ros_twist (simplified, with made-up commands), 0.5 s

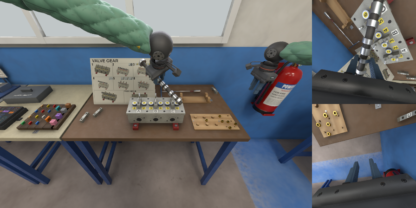R 733 -563 151, 0 0 -100, 100 -1 0, 31. L 685 -17 244, 50 0 -87, -55 77 -32, 33. Base. Head 0 39. Camera 148 -5 533, 77 0 -64, 0 -100 0

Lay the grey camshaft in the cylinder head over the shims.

right_twist: {linear: {x: 0.000, y: 0.000, z: 0.000}, angular: {x: 0.00, y: 0.00, z: 0.00}}
right_gripper: {position: 0.031}
left_twist: {linear: {x: -0.022, y: 0.032, z: -0.015}, angular: {x: -0.36, y: 0.00, z: 0.62}}
left_gripper: {position: 0.023}
cmd_vel: {linear: {x: 0.000, y: 0.000}, angular: {z: 0.000}}
head: {pan: 0.00, tilt: 0.00}
